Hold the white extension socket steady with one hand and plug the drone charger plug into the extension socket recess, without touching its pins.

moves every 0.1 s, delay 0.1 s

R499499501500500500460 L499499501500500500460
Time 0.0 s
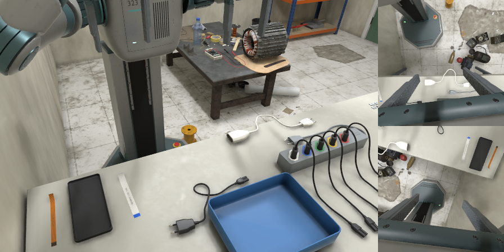C537 R455575438500600500414500449128e414547377 L544582471500600500586500551128e610529522

R506502506500504500460e502494501 L499502497501497501460
R517507514500509500460e505479504 L498506491503493502460
R533515516500516500460e509470506 L497512483505487503472
R547523511500522500462e512467508 L497517477507482505500
R553529494500526499500e505475506 L496520473507479506500
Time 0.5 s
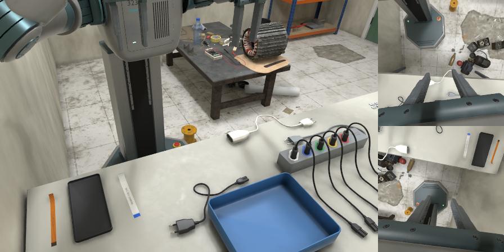C537 R464579443499600500407499464050e417538379 L543586466496600505579500562064e609531517

R551531474500528499500e499494501 L496522472507478507500
R544531456500529498500e492514496 L495523472507477508500
R536530445500529498500e487525493 L494524472507477508500
R529529439499529498500 L494525472506477509500
R525529437499529498500 L494525472505477509500
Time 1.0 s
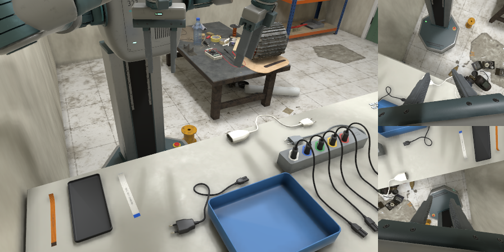C537 R483593425499600501400499505050e415541378 L541596453481597513553499585064e609538509

R522528435499529499500 L494526473504477509500
R519528434499529499500 L494527474503477510500
R517528433499529499500 L495529475502477510500
R515529433498529499500 L495529476502477510500
R514530433498529499500e497518498 L495530477501477510500
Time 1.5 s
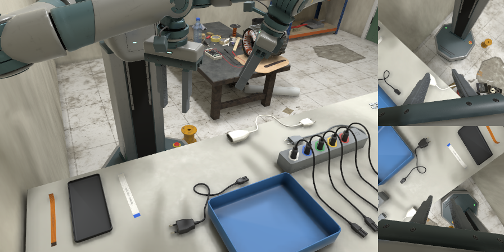C537 R492605397500600501411499546050e411551376 L539608442463593509521499598064e610549508

R513531433498529500500e503515499 L495531478501477511500
R513532434499529500500 L496532479500477511500
R513535435499529499500 L496533480499477511500
R512537437498529499500 L497532481498477511500
R511540439498529499500 L497533482497478511500e505528517
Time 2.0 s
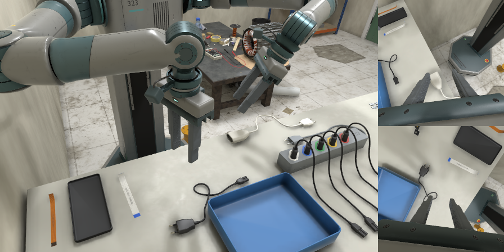C537 R498619369500600501439499579050e413559376 L538623432448585494487499599064e612561512

R510543444498528500500 L497532484497478510500e504524516
R511544451499526500500 L497530486497479509500
R509542461499520500500 L498527490497483507500
R507536472499513499500 L499522493498489505500
R504525483498507499500 L499515496
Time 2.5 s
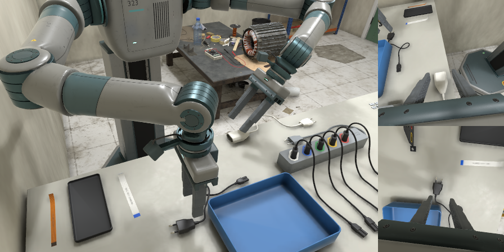C537 R503637349499600501469498595050e422568377 L537636426442578476461499592064e614570518

R502514492 L499507499499498501500
hold
hold
R499499501
L499499500
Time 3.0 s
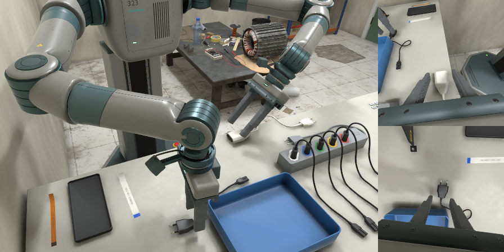C537 R503641347500600500471500596050e423570377 L537638426441577474459500591064e614572519

hold
hold
R498498501 L498498500
hold
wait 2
R499500501 L499500501
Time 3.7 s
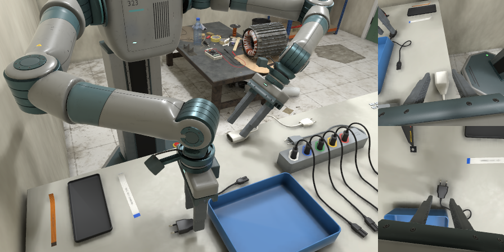C537 R503641347500600500471500596050e423569377 L537637426441577474459500591064e613572518

R499507501 L500507501
R499514501 L500515501500501499500
R499518500 L500519501
R499516500 L500517500
R499511501 L500512501
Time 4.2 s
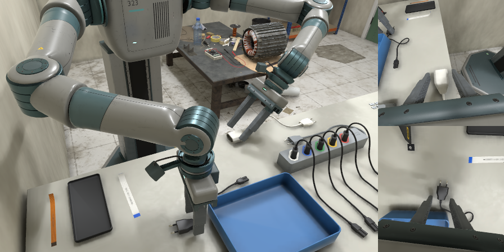C537 R503646347500600500471500596050e423572377 L537643426442577475460500592064e613574518

R499505501 L499506501
R499502501 L499502501
hold
hold
R499499501500500500460 L499499500500500500460
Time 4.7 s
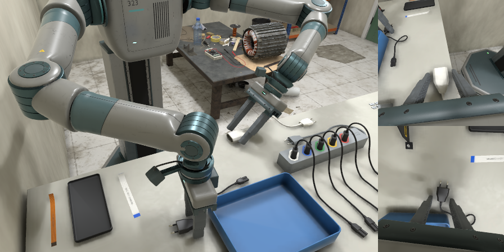C537 R503648347500600500471500596050e423573377 L537645426442577475460500592064e613575518

R499499501500500500460 L499499500500500500460
R499499501500500500460 L499499501500500500460
R499499501500500500490 L499499501500500500490
R499499501500500500490 L499499501500500500490
R500499501500500500490 L499499500500500500490
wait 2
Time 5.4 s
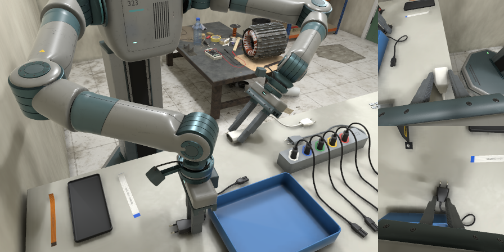C537 R503648347500600500471500596026e423573378 L537645426442577475460500592044e613576518

hold
L499499501
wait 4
L500499502
hold
hold
hold
R498491502 L499495500500501500500
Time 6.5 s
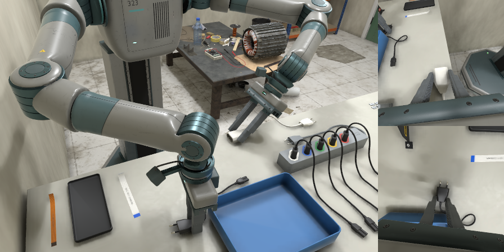C537 R503648347500600500471500596026e423573377 L537645426442577475460500592044e613576518

R498483504500498500500 L499490500500502500500
R498474509500486500500 L498484499500506500500
R498470515500473500500 L498482498500510500500
R498470522500463500500 L499483493500512500500
R497474528501460500500 L499486489499512501500
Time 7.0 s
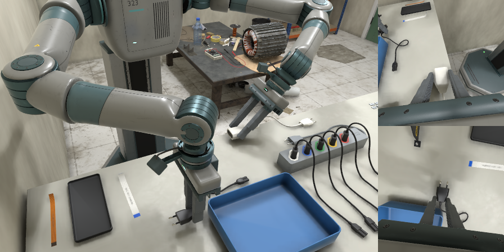C537 R503640350500600499453501588026e422570377 L537640425440577480468500595044e613574516

R497479532501458500500 L499495486499513501500
R497483535501458500500 L499502487500512501500
R497488537500457500500 L500507490500510500500
R498491539500457500500 L500508495500508500500
R498493540500458500500
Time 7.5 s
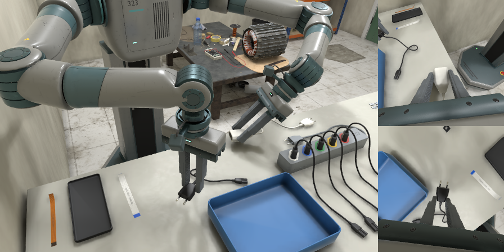C537 R502632366501600499407501537026e417565376 L537640420436576491486500599044e609577506

R498495540501458501500
R498498539501458501500
R499500539501458500500
R499502539500458500500e503499500
R499503540500457500500 Le499498497
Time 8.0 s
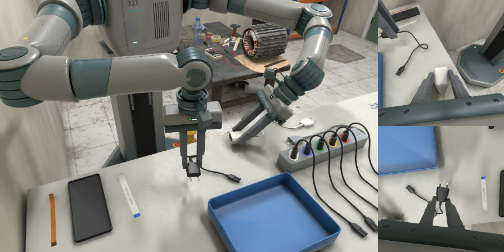C537 R502631383501600500403501475026e416565376 L537641420436576492488500599044e608577505

R500504540500457500500
R501505539501458500500
R502508539501458500500
R503509538500458500500
R505510537500457500500
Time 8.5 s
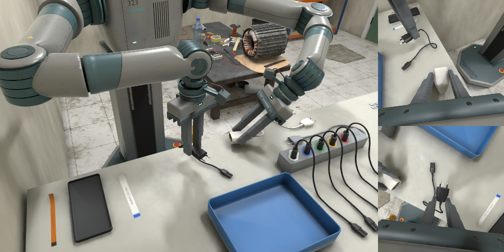C537 R502634399501600500438501422026e420565376 L537641420436576492487500599044e608576505

R507511536500458500500
R510513535500458500500
R513514533500459500500
R518514527500463499500
R521512520500469499500
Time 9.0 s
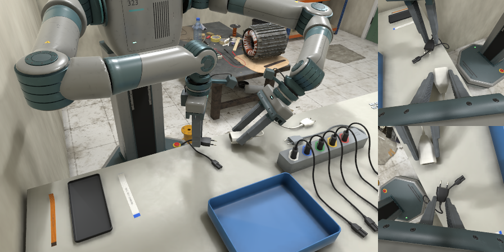C537 R507639413500600500490500401026e428568378 L537641420436576492487500599044e608576505

R521508513500480499500
R518504508
R511501504
hold
hold
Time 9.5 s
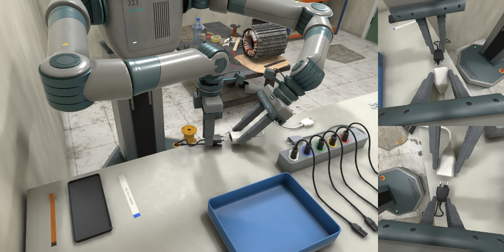C537 R515642417501600500513500401026e437570380 L537641420436576492487500599044e608576505

hold
hold
hold
hold
R507500501500499500500
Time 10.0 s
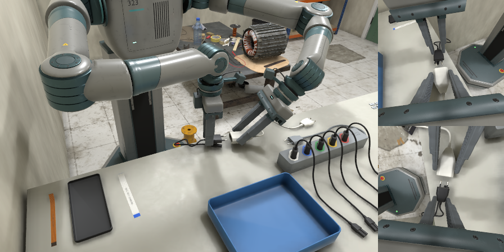C537 R515642417501600501512500401026e437570380 L537641420436576492487500599044e609576505

R514500502500497500500
R518500503
R516499503
R514499503
R512499502
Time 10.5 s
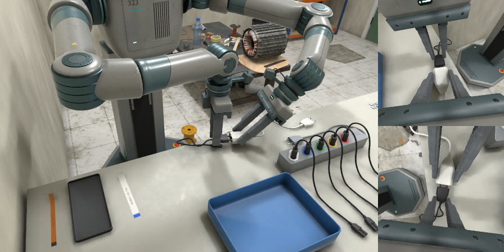C537 R521643418501600501515501401026e442570382 L537641420436576492487500599044e608576505

R511499502
R512499502
R512499502 L497499500
R513498502 L493499500
R512498502 L490499499
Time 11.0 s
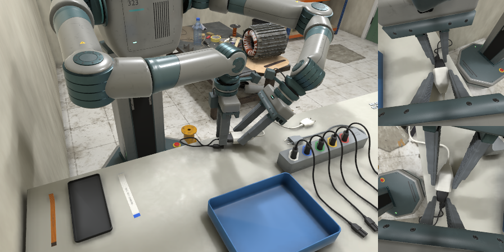C537 R526643418500600501515501401026e448570384 L538641420437577492487500599044e609576505

R511498502 L488498499
R512498502 L485498499
R513498503 L482498499
hold
hold
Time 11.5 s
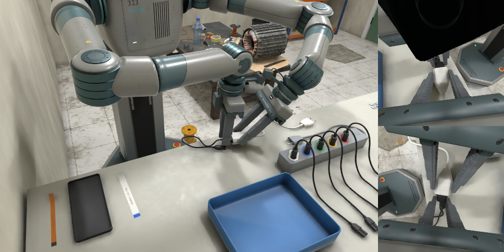C537 R527643418497600500515501401026e451570386 L538641420439579492487500599044e608575504

hold
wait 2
R506497502 L488498500
R501498502 L493498500
R497498501 L495498501
R494499500 L497499501
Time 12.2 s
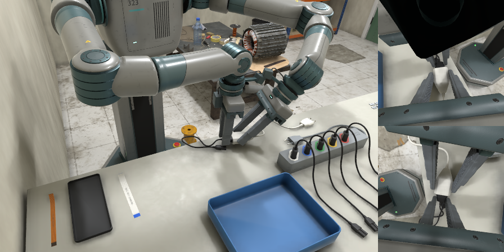C537 R527643419499600500515500401026e450570385 L538641420437577492487500599044e608576504

R494499500
hold
hold
hold
R499499500500500501524
R501499500
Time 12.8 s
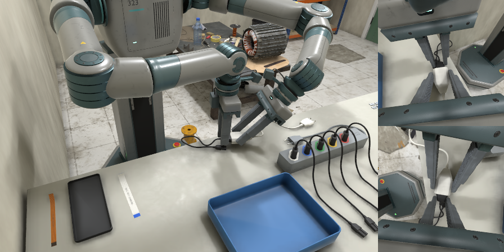C537 R526643419501600501515500401026e448571384 L537641420436576492487500599044e608577505

R501498501
R500495501
R498485500 L502500502
R495473500 L504502504
R490460499 L506505506
